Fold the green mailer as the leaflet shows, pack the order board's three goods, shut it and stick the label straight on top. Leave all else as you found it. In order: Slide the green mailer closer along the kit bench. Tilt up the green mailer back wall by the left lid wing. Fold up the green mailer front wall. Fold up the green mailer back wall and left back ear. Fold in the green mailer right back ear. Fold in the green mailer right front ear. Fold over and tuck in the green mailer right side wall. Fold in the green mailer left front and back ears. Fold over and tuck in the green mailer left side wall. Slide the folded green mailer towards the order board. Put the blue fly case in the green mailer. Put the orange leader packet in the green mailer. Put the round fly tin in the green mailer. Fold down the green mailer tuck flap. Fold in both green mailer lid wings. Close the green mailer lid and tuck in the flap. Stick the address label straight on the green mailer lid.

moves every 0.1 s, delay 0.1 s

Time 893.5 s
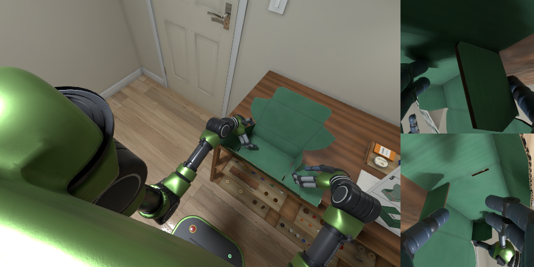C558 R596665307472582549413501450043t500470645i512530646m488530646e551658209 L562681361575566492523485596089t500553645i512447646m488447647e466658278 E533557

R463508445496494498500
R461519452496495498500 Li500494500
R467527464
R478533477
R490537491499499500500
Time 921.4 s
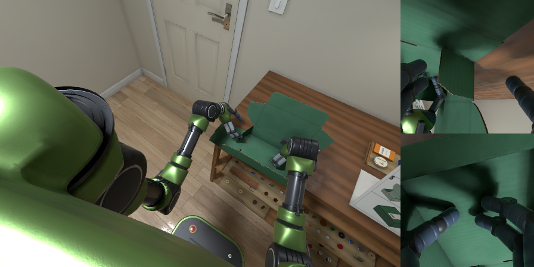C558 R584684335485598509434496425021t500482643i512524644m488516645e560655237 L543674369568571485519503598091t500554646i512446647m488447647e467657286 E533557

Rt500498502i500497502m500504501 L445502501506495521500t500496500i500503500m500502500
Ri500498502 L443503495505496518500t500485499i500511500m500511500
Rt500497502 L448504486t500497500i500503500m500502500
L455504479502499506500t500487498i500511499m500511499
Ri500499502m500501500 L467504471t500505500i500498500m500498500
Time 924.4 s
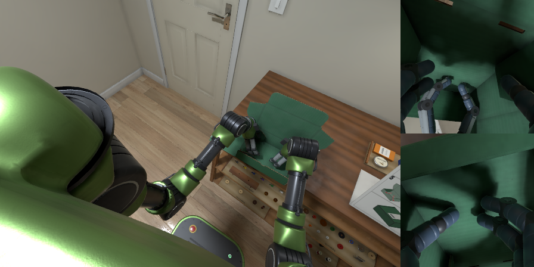C558 R584684335485598509434496425022t500482643i512524644m488519646e560655237 L562676348552584483532500595079t500549646i512454647m488452647e471657282 E533557

Lt500492500i500506500m500505500
Rt500499501i500497502m500499500 Lt500491499m500506500
Rt500500501 Lt500496500i500502500
Lt500501500i500498500m500501500
Lt500504500i500497500m500499500
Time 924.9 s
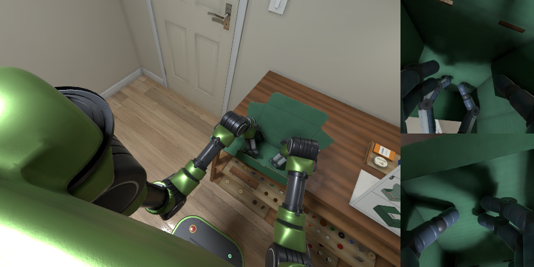C558 R584685335485598509434496425023t500482643i512524644m488519646e560655237 L562676348552584482532500595065t500540646i512459647m488458647e471657282 E533557

Rt500499501 L496500505500498500500i500496500m500498500
Rt500498501i500498502m500501500 L487499513500495499500t500505500i500495500m500496500
L474497522499491498500t500507500i500494500m500494500
L461495529499487496500t500507500i500494500
Ri500497502 L452493531498483494500t500490500i500509500m500510500
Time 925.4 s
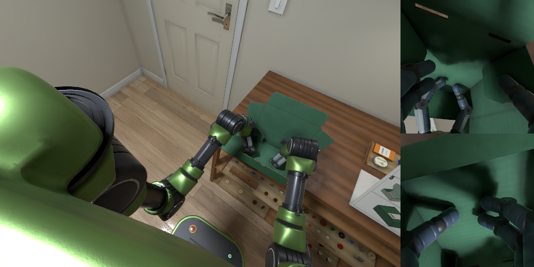C558 R584685335485598509434496425023t500482643i512524644m488520646e560655237 L558675352554583485526500596076t500547646i512454647m488453647e470657282 E533557

Rt500500501m500499500 L448491529499477492500t500488500
Rt500501501i500496502m500498500 L447490524499471490500t500488500i500511500m500511500
Ri500496501 L448489517500464488500t500494499i500505499m500505499
L452491508502461488500t500481495i500515497m500515497
Rt500500501 L460495498503460489500t500496500i500503500m500503500
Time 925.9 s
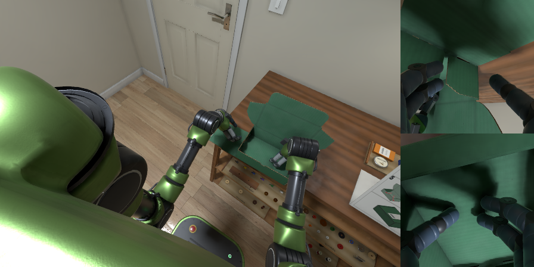C558 R584684335485598508434496425022t500482643i512524644m488518646e560655237 L537672362566575507489500599052t500534645i512465646m488465646e462658273 E533557

Rt500499501i500497502m500501500 L467502487503463490500t500503501
Rt500498502i500498502m500502500 L471510476503467492500
L473518469504470493500
Rt500497502i500499502m500502500 L473523464504473494500
L476529465505475495500t500501500
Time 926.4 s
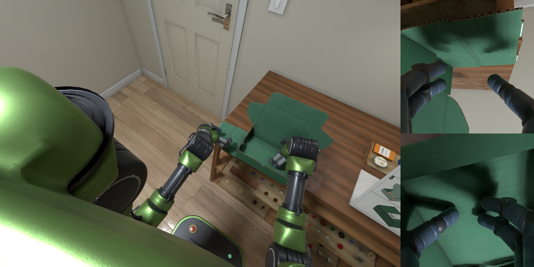C558 R584684335485598509434497425023t500482643i512524644m488520646e560655237 L523674356563566542444501583049t500533645i512467647m488468647e447656254 E533557

L479536468505476495500
Rt500498501 L484544475505479496500
Rt500499501i500498502m500499500 L489554484505483496500
L497554497504488497500
Rt500500501 L508547511
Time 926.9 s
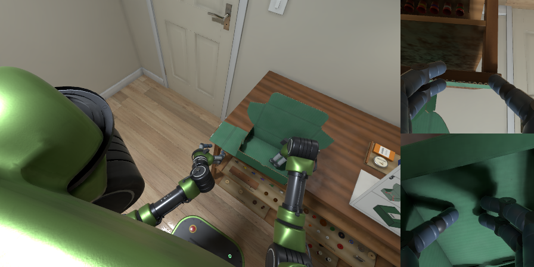C558 R585684335485598509434497425023t500481643i512523644m488520646e560655237 L516691345551559563422500563049t500534645i512467647m488468647e431652250 E533557

Rm500499500 L516531523
L521516529
L519502528
L512491522
Rt500499501m500501500 L502481517
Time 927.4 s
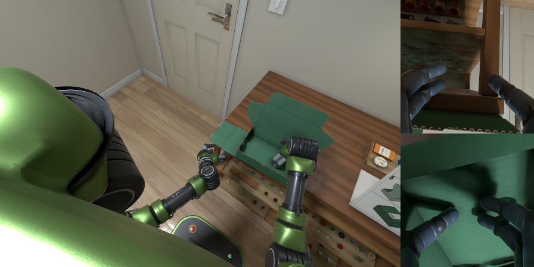C558 R584684335485598509434496425023t500481643i512524644m488519646e560655237 L522700354549557566420500560049t500534645i512467647m488468647e439655255 E533557

Rt500498501 L493471515499501501500
Ri500499501 L489464514497505501500
L491458514496511501500
Rt500500501i500498502m500499500 L496458514495517501500
Rt500502500i500496501m500498499 L500461513495521501500
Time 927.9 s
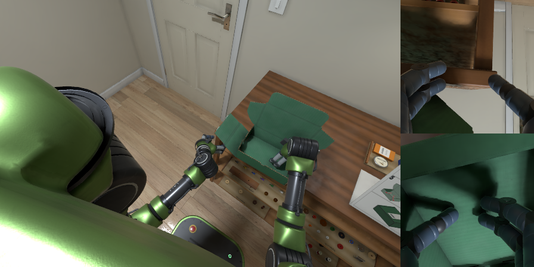C558 R585685335485598509434497425023t500481643i512523644m488520646e560655237 L519688359553560560424501565050t500534645i512467647m488467647e442655253 E533557

Rt500503500m500497499 L504464513495524501500
L508464513495525500500
L516463513494525501500m500499500
L527461511494524501500
L537461508495518503500
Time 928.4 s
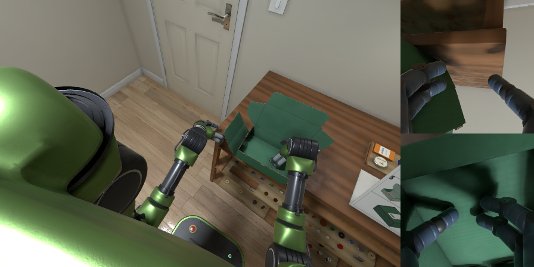C558 R585685335485598509434496425022t500481643i512524644m488517645e560655237 L522673363568564535449507586049t500534645i512467647m488467647e451657255 E533557

L543462504496508504500
Rt500501501m500501501 L546468499498497505500
L548475495500487506500m500499500
Ri500496501m500501500 L548482492502481507500
Rt500500501i500497502 L547488489503477508500
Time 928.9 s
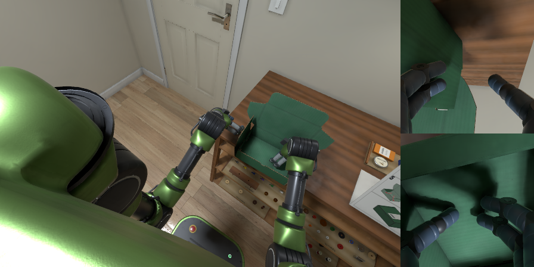C558 R585685335485598509434496425022t500482643i512524644m488518646e560655237 L539660364565569531452507587049t500534645i512467647m488467647e461658271 E533557

Rt500499501m500501500 L540493488503479507500
Ri500498502 L530500489502486505500
L519506491500493503500t500498500i500501500m500502500
Ri500497502 L511511495499498502500t500494499i500503499m500505499
Rt500500501 L505515497498499502500t500489498i500506499m500509499
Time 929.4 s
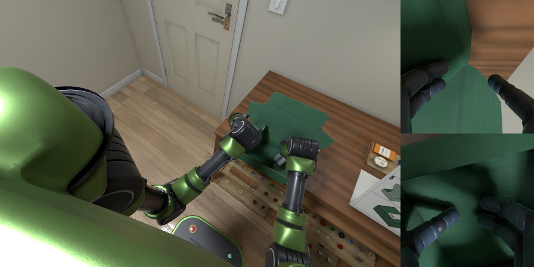C558 R584685335485598509434496425023t500481643i512524644m488519646e560655237 L551659360551573545434500575046t500533645i512471646m488468647e471657278 E533557

L502518499t500500501i500497501m500501500
L502522498492499496500t500504501i500494502
L504526494482497487500t500505501i500491502
L505529491474496481500t500499500i500494502m500501500
L505529490472496482500
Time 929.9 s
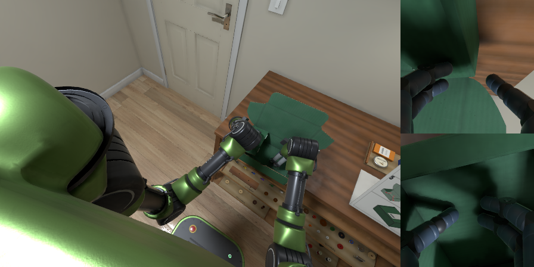C558 R584685335485598509434496425023t500481643i512524644m488519646e560655237 L553665359556574538432513573042t500531645i512474646m488470646e471657278 E533557

L505525493478498493500t500498500i500500501m500501500
L505520496489501511500t500494499i500507499m500504500
L505514498497503519500t500495499
L503509499501503517500
Lt500502500i500500501m500499500
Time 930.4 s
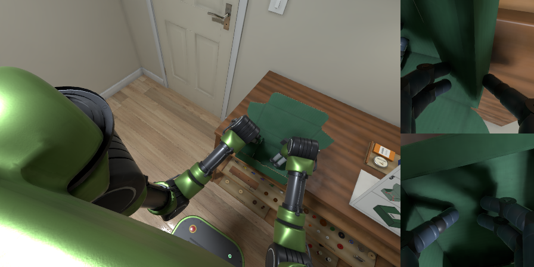C558 R584685335485598509434496425023t500481643i512524644m488519646e560655237 L555674356554581523431528567035t500526645i512474646m488474646e474657282 E533557

Lt500503501i500499501
Li500499500
hold
hold
L500503501499501502500t500499500
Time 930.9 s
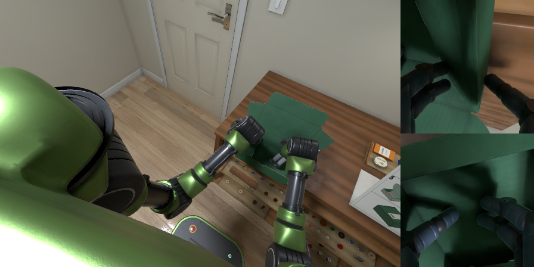C558 R584684335485598509434496425023t500481643i512524644m488519646e560655237 L555674356550584523430524568040t500529646i512471647m488473646e476656283 E533557

L500511500496502512500i500502500
L500519499493504522500t500495500i500501500m500504500
L500522499492505525500t500494500i500501500
L500519500494504522500t500494500i500501500m500504500
L498514501497503515500t500500499i500501500m500504500
